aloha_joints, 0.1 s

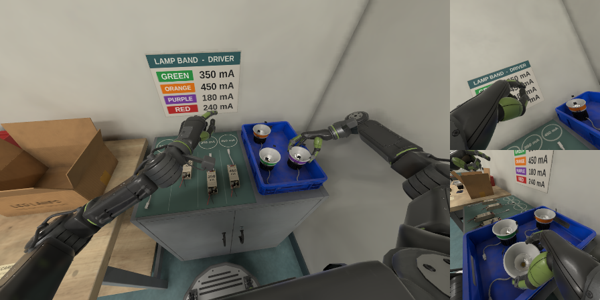R joints 57 65 -59 57 130 -83 -41, 463 -408 978, -36 50 -79, 81 59 0, 69, tips 15 6 125, 21 91 125, 4 88 125, -12 86 121, -27 83 111. L joints 48 26 -59 124 -3 -59 69, 505 -46 1124, 57 -50 -65, -68 15 -71, 0, tips 33 -78 95, 29 -110 121, 5 -40 64, -10 -38 59, -22 -37 54. Torso joints 478. Base. Head -11 46. Camera 103 -18 1448, 68 -13 -72, -19 -98 0
[0.846, 0.449, -1.021, 2.158, -0.050, -1.022, 1.210, 0.00, 0.033, -0.078, 0.095, 0.029, -0.110, 0.121, 0.005, -0.040, 0.064, -0.010, -0.038, 0.059, -0.022, -0.037, 0.054, 0.996, 1.133, -1.027, 0.997, 2.262, -1.445, -0.709, 0.72, 0.015, 0.006, 0.125, 0.021, 0.091, 0.125, 0.004, 0.088, 0.125, -0.012, 0.086, 0.121, -0.027, 0.083, 0.111, 0.478, 0.000, 0.000, 0.000, -0.188, 0.799]

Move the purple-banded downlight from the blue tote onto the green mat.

[0.845, 0.449, -1.021, 2.158, -0.050, -1.022, 1.211, 0.00, 0.033, -0.078, 0.095, 0.029, -0.110, 0.121, 0.005, -0.040, 0.064, -0.010, -0.038, 0.059, -0.022, -0.037, 0.054, 1.000, 1.133, -1.026, 0.997, 2.260, -1.447, -0.706, 0.56, 0.016, 0.021, 0.124, 0.021, 0.079, 0.125, 0.004, 0.086, 0.125, -0.013, 0.085, 0.121, -0.027, 0.087, 0.109, 0.478, 0.000, 0.000, 0.000, -0.189, 0.799]
